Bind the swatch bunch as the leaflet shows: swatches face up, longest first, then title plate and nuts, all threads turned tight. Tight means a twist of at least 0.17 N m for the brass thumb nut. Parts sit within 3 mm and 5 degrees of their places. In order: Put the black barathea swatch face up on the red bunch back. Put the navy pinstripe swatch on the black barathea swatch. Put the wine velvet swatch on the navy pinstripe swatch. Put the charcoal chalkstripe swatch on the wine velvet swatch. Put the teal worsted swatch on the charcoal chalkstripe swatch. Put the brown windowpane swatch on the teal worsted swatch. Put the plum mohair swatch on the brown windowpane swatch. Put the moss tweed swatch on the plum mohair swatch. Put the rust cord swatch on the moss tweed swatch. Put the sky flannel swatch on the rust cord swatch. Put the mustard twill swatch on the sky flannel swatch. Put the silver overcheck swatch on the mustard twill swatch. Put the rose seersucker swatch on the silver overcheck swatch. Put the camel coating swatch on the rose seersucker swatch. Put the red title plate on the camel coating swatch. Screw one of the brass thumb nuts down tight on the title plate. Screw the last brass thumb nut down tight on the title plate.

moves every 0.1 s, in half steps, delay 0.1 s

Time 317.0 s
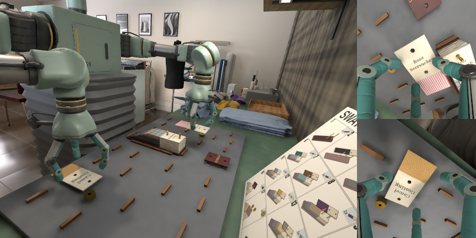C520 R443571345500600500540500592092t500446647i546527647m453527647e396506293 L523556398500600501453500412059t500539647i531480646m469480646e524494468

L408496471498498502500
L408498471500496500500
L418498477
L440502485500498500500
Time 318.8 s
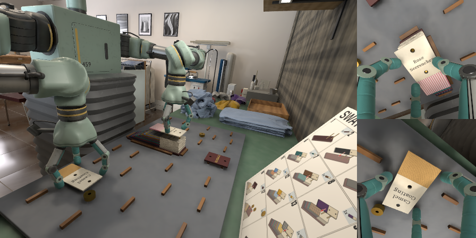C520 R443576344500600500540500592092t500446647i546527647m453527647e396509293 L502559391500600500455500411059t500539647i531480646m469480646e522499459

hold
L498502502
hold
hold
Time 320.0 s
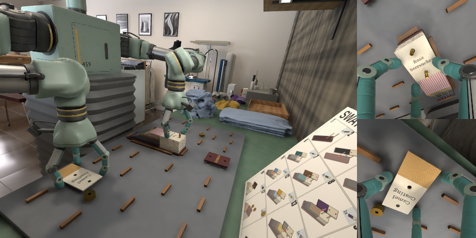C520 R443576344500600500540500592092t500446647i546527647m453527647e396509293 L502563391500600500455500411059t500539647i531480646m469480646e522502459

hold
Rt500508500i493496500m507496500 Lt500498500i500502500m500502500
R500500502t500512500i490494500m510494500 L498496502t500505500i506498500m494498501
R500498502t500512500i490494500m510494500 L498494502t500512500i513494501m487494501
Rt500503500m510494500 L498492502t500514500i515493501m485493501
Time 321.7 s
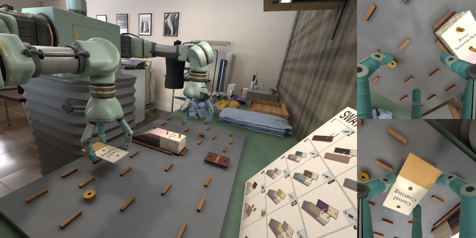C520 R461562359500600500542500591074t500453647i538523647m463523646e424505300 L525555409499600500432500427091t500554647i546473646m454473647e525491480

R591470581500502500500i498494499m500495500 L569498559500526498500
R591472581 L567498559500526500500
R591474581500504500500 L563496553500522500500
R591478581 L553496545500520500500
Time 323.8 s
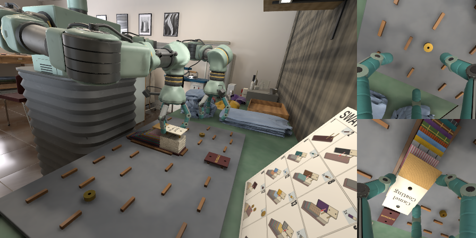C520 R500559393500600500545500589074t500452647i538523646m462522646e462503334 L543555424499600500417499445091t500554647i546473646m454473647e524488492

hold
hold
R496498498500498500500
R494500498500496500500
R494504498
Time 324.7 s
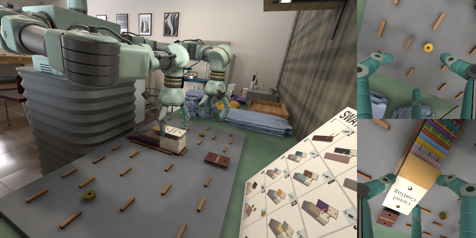C520 R499561393500600500543500590074t500452647i538523646m462522646e461504334 L543555424499600500417499445091t500554647i546473646m454473647e524488492

R498506500
R496502498
hold
R496500498
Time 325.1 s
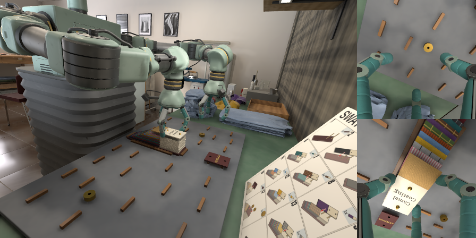C520 R499562393500600500543500590074t500452647i538523646m462522646e461505334 L543555424499600500417499445091t500554647i546473646m454473647e524488492

R498500498
R498500500
R498500502
R496504502
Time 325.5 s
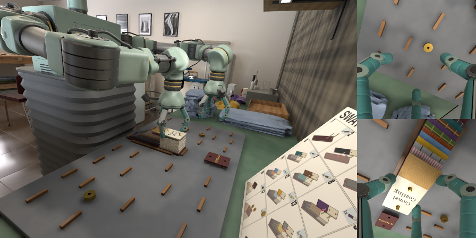C520 R499563393500600500543500590074t500452647i538523646m462522646e461506334 L543555424499600500417499445091t500554647i546473646m454473647e524488492

R496508500
hold
R498502498
hold
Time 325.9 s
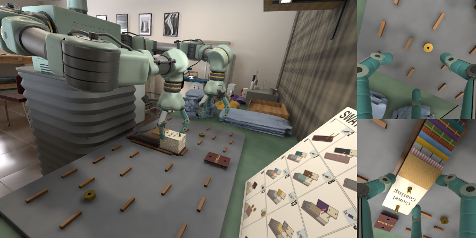C520 R499564393500600500543500590074t500452646i538522646m462522646e461506334 L543555424499600500417499445091t500554647i546473646m454473647e524488492

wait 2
Rt500504500i500498500m501498500 Lt500499500i498501500m502501500
R498496500t500501500i500501500m500501500 Lt500495500i493504500m506504500
R498494500t500498500i501501500m499501500 Lt500499500i498501500m501501500
R498490500t500497500i503501500m497501500 L496498496t500495500i494503500m506503500
R496478500t500496500i504501500m496501500 L496498484t500499500i501499500m499500500
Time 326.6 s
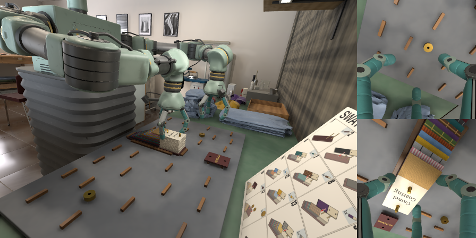C520 R499564393500600500543500590077t500450647i539524646m462523646e461506334 L543555424499600500417499445084t500551647i542476646m457475647e524488492

R496464498500498500500t500494500i508504500m491504500 L496498466
R492456490500484498500t500496500 L497496434t500501500m498499500e505512432
R488456482500466498500t500499500i505502500 L497496406
R478468470500438500500 L497498384
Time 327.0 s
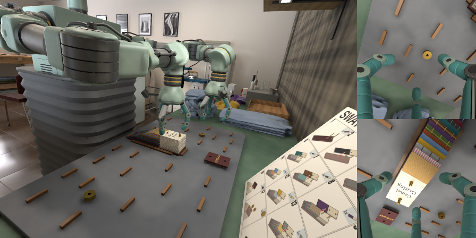C520 R499557392500600500535500594092t500445647i546527646m454526647e461501332 L543555414499600500417499445084t500550647i543475646m457475647e525489482

R471484458500416500500 L494496376
R465494452500400500500 L494496374
R463496448500392500500 L494496374
R461496448500388500500 L496496376
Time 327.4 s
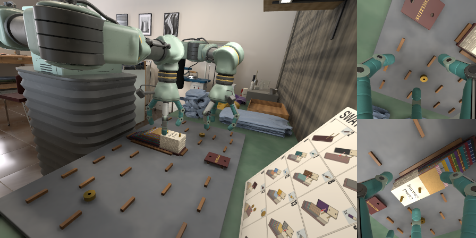C520 R494555384501600500478500598092t500446647i547527646m453527646e456494325 L543555392499600501417499444084t500550647i543475646m457475647e522489458

R461498448500388500500 L495500382
R461498448500388500500 L495514398
R463498450500388500500 L497534420
R463496450500388500500 L497556454
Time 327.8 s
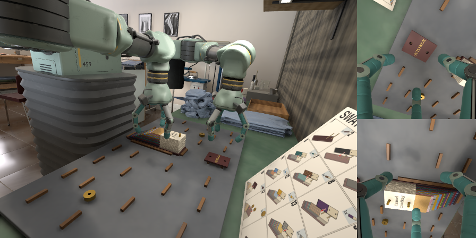C520 R487555374501600500420500560092t500446647i547527646m453527646e448488316 L543558372499600501417499445084t500550647i543475646m457475647e514492436

R463498450498388500500 L498570482
R463496450498388500500 L498562500
R463498452498388500500 L498544504
R463496450500388500500 L498522504
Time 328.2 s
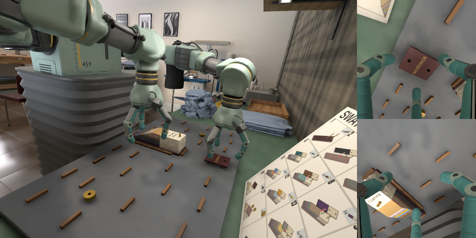C520 R481555364501600500400501494092t500446647i547527646m453527646e439482309 L543569369499600500417499444084t500550647i543475646m457475647e510499431

R463498450500386500500
R463498450500386500500
R463498450500386502500
R463496450498388500500
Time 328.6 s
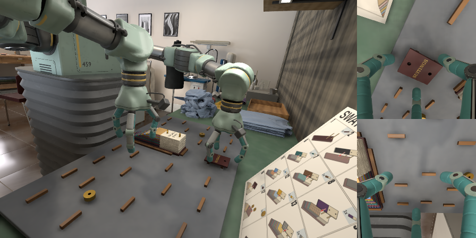C520 R474556355500600501429501430092t500446647i547527646m453527646e430477304 L543571369499600500417500445084t500550647i543475646m457475647e510500431

R465496452498390500500
R467496456500398500500
R472496460500410500500
R478498472500432500500
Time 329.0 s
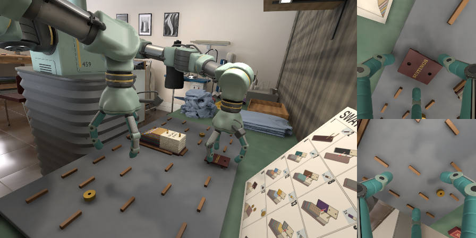C520 R469555346500600501485501401092t500446647i547527646m453527646e421474300 L543571369499600500417500445084t500550647i543475646m457475647e510500431

R484498482498454500500
R492498492498476500500
hold
hold
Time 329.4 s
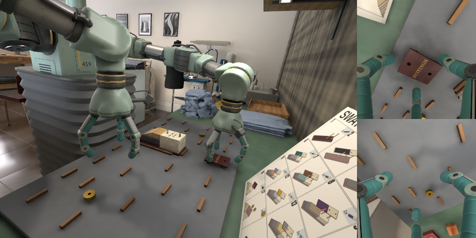C520 R467556343500600500506500400092t500446647i547527646m453527646e418473299 L543571369499600500417499445084t500550647i543475646m457475647e510500431

R500496502500500500500 L498498504500500498500
hold
hold
R498498504t500504500i496498500m504498500 L496506506
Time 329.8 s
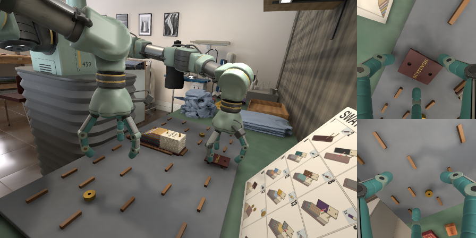C520 R467555343500600500506500400092t500446647i547527646m453527646e418473299 L544571369500600500417500445084t500550647i543475646m457475647e510500431

Rt500512500i489494500m511494500 L494516506
Rt500512500 L494524506
Rt500512500i489494500m511494500 L498522506
Rt500512500i490494500m510494500 L498512504
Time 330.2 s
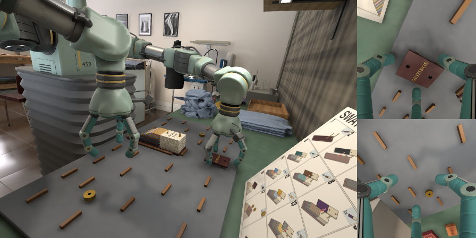C520 R467555343500600500506500400068t500458647i537521646m463521647e418473299 L543575369500600500417500445084t500550647i543475646m457475647e510502431

Rt500512500i490494500m510494500 L496504504
Rt500512500i490494500m510494500
Rt500503499i497498499m503498499
Rt500505498i494497498m506497498
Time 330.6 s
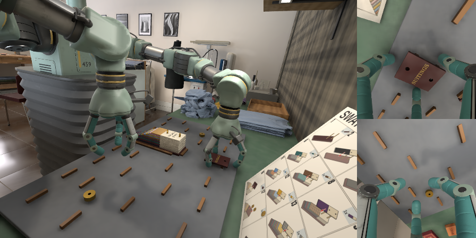C520 R467556343500600500506500400043t500472647i526515646m474515646e418473299 L543576369500600500417500445084t500550647i543475646m457475647e510503431

Rt500501500i499500500m501500500
Rt500505499i496498499m505498499
R500496504i496498499m504498499 L498496506
R500496506t500499501i501501501m499501501 L498496508
Rt500501500i498499500m502499500
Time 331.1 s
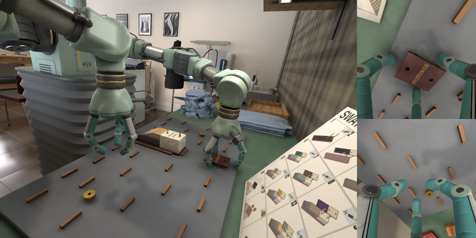C520 R467555343500600500506500400034t500475645i522513645m478513645e418473299 L543576369500600500417500445084t500550647i543475646m457475647e510503431

R500498506t500498501i502501501m498501501
R500498504t500502500i498499500m502499500
Rt500499501i501500501m499500501
Ri500500501
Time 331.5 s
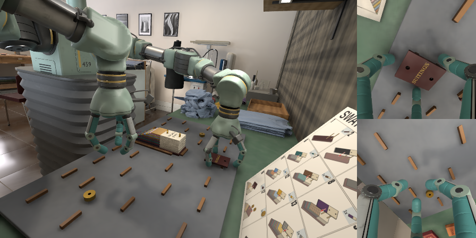C520 R467555344500600500506500400036t500475647i523513646m477513646e418473299 L543575370500600500417500445084t500550647i543475646m457475647e510503431

Lt500493500i494504500m506503500
L496498506t500488500i490506500m510506500
L496500506t500488500i490506500m510506500
L498502506t500498500i497502500m503502500
Lt500496499i495503499m506504499
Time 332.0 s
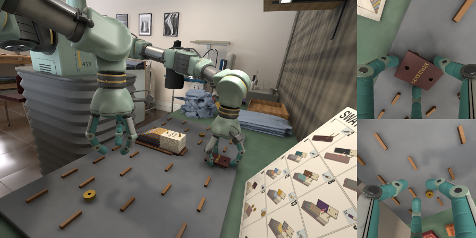C520 R467555344500600500506500400037t500474647i523513647m477513647e418473299 L543576370500600500417500445065t500540647i535480646m464479647e510503431

hold
L498496504t500494499i494503499m506504499
L496486504
L496472504i496502500
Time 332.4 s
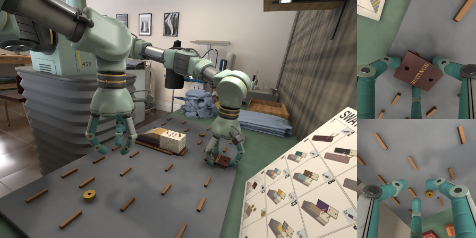C520 R467555344500600500506500400037t500474647i523513647m477513647e418473299 L543576370500600500417500445063t500540647i533481646m465479647e510503431

L492450508m506505499
L482434514
L464418526e531458552
L445420541
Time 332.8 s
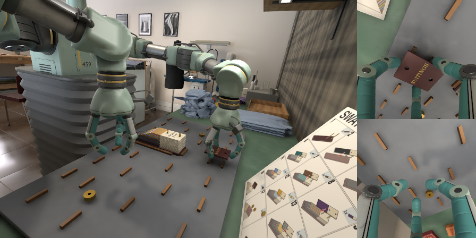C520 R467555344500600500506500400037t500474647i523513647m477513647e418473299 L541565372500600500417500445063t500540647i533481647m465479647e514496437

L427432555
L413450563
L403472569
L403488569
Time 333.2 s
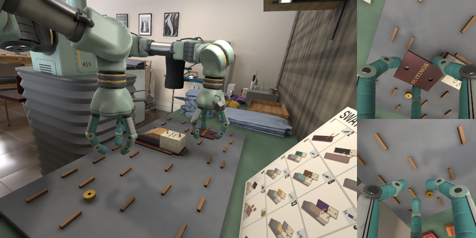C520 R467555344500600500506500400037t500474647i523513647m477513647e418473299 L526556382501600500417501445063t500540647i533481647m465479647e520490452

L411498563
L427500553
L446500539
L466498524
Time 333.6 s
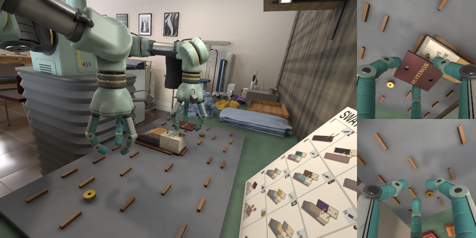C520 R467555344500600500506500400037t500474647i523513647m477513647e418473299 L512555391501600500417501445063t500540647i533481647m465479647e523491461

L482498514
L492498506i496503499m505506499
hold
hold
hold
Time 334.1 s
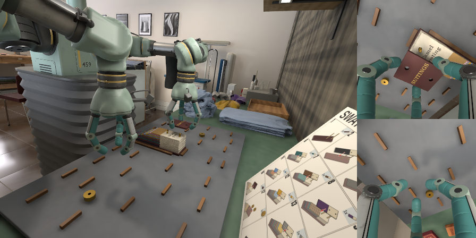C520 R467555344500600500506500400037t500474647i523513647m477513647e418473299 L510556392500600500417500444063t500540647i533481646m465480647e523491461

hold
L500498500
hold
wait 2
L492502496
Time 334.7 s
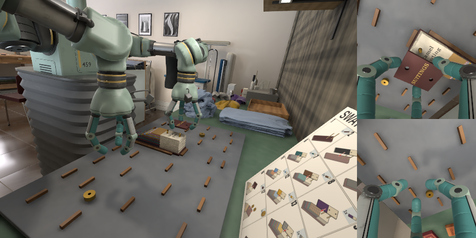C520 R467555344500600500506500400037t500474647i523513647m477513647e418473299 L510556392500600500417500445063t500540647i533481646m465480647e523491461

L486504488
L476510480
L474510474
L474510476
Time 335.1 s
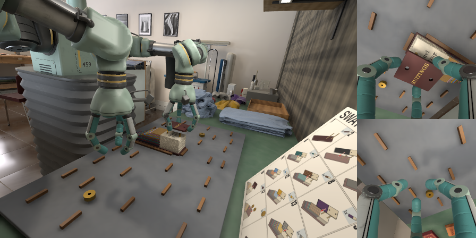C520 R467555344500600500506500400037t500474647i523513647m477513647e418473299 L507558389500600500417500445063t500540647i533481646m465480647e522492457

L482506484e494518480
L488504492
L496504500
L498504502
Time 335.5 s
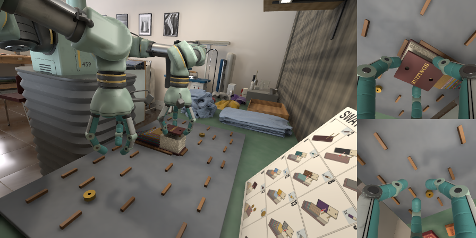C520 R467555344500600500506500400037t500474647i523513647m477513647e418473299 L505559386500600500417500445063t500540647i533481646m465480647e521495454

L500506504
L498510502
L498514502
L500512502
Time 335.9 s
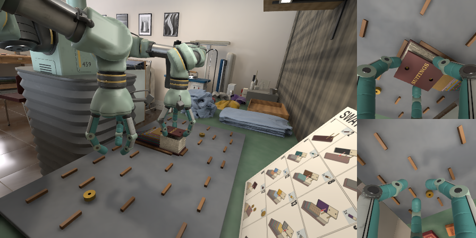C520 R467555344500600500506500400037t500474647i523513647m477513647e418473299 L505561386500600500417500445063t500540647i533481646m464480647e521496454

L500506504
L500502504
L498500502
L498500502i497503499
